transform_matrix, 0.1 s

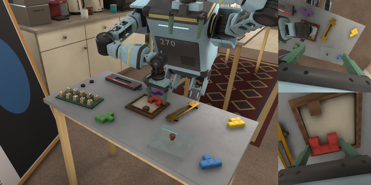R 373 28 36, 1 -1 -100, -9 -100 0, 84. L 392 150 398, 0 -1 -100, 0 100 -1, 110. Base. Camera 1265 483 629, -74 -47 -49, -54 84 0
right matrix: 0.996 -0.089 0.008 0.373 -0.089 -0.996 -0.005 0.028 0.009 0.004 -1.000 0.036; gripper: 0.084
left matrix: -1.000 0.001 -0.004 0.392 0.001 1.000 -0.006 0.150 0.004 -0.006 -1.000 0.398; gripper: 0.110
base: 0.000 0.000 0.000

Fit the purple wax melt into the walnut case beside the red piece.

right matrix: 0.996 -0.090 0.007 0.373 -0.090 -0.996 -0.004 0.028 0.007 0.004 -1.000 0.044; gripper: 0.092
left matrix: -1.000 0.001 -0.003 0.392 0.001 1.000 -0.006 0.150 0.003 -0.006 -1.000 0.398
